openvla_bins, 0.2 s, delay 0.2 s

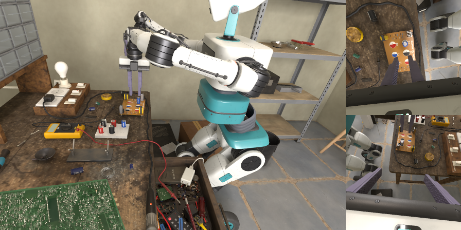R -200 -321 1124, -3 99 -12, -99 -5 -10, 128. L -179 -107 928, -9 85 52, 99 4 10, 28. Base. Camera 486, 9 -85 -51

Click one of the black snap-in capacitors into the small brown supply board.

128 128 128 128 128 128 255 119 148 94 128 128 128 57 128 128 128
